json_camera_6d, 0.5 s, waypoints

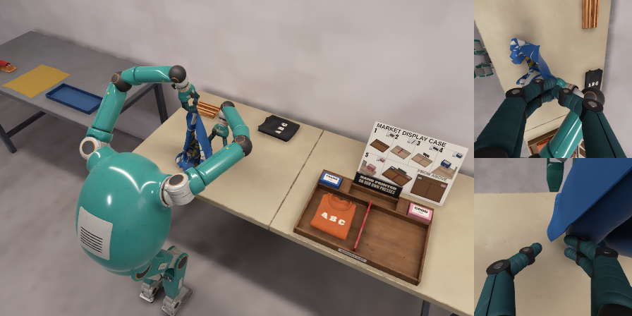R -116 -35 1806, -30 91 30, -87 -39 30, 34, tips 0 -26 145, 12 25 147, -12 25 146. L -204 -240 1643, 17 45 88, 60 -75 26, 0, tips 0 4 143, 12 -3 145, -12 -6 146. Base. Camera 2176, -1 -71 -71
{"right": {"position": [-0.116, -0.035, 1.806], "rotation": [-0.388, 0.168, -0.906, -0.872, -0.385, 0.302], "gripper": 0.034, "thumb": [0.000, -0.026, 0.145], "index": [0.012, 0.025, 0.147], "middle": [-0.012, 0.025, 0.146]}, "left": {"position": [-0.204, -0.240, 1.643], "rotation": [-0.779, -0.483, 0.401, 0.603, -0.753, 0.264], "gripper": 0.000, "thumb": [0.000, 0.004, 0.143], "index": [0.012, -0.003, 0.145], "middle": [-0.012, -0.006, 0.146]}, "base": [0.000, 0.000, 0.000]}

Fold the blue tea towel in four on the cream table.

{"right": {"position": [-0.112, -0.034, 1.804], "rotation": [-0.387, 0.168, -0.907, -0.872, -0.385, 0.301], "gripper": 0.025, "thumb": [0.000, -0.023, 0.145], "index": [0.012, 0.022, 0.146], "middle": [-0.012, 0.022, 0.146]}, "left": {"position": [-0.204, -0.240, 1.643], "rotation": [-0.779, -0.482, 0.401, 0.603, -0.753, 0.264], "gripper": 0.000, "thumb": [0.000, -0.002, 0.140], "index": [0.012, 0.001, 0.143], "middle": [-0.012, 0.000, 0.143]}, "base": [0.000, 0.000, 0.000]}
